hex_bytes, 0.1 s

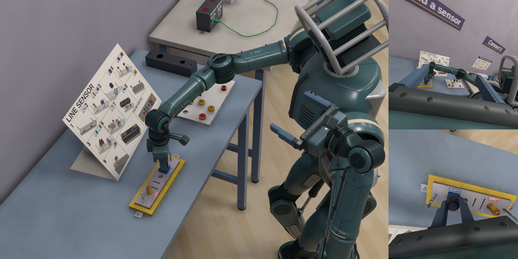R -179 1325 1112, 0 100 1, 2 1 -100, 27. L 187 856 862, -65 7 76, 73 -20 65, 110. Base. Camera 1388, -4 72 69, 100 6 0

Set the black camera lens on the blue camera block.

802802821800800800FFF800800800800800800000800800800
